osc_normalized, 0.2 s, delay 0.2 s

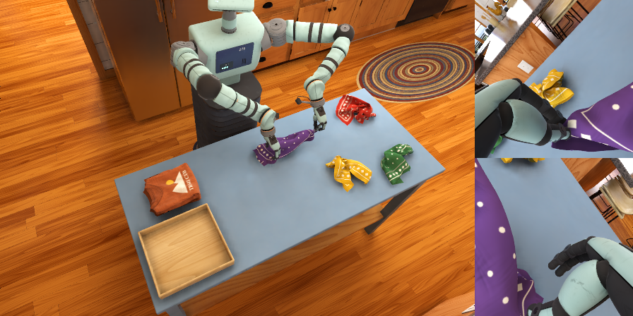R 492 11 919, -19 -3 -98, 97 15 -19, 49, tips 13 9 104, 18 70 105, 3 70 105. L 493 245 973, 0 1 -100, -99 -10 0, 0, tips 13 -32 106, 18 -43 106, 5 -43 106. Base. Camera 1184 -519 2098, -50 26 -82, 42 91 3

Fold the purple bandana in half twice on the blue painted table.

[-0.017, 0.030, -0.074, -0.005, 0.061, -0.019, -0.23, 0.000, 0.000, 0.000, 0.000, 0.000, 0.000, 0.000, 0.000, 0.000, 0.000, 0.000, 0.000, 0.000, 0.000, 0.000, 1.00, 0.000, 0.000, 0.000, 0.000, 0.000, 0.000, 0.000, 0.000, 0.000, 0.000, 0.000, 0.000]
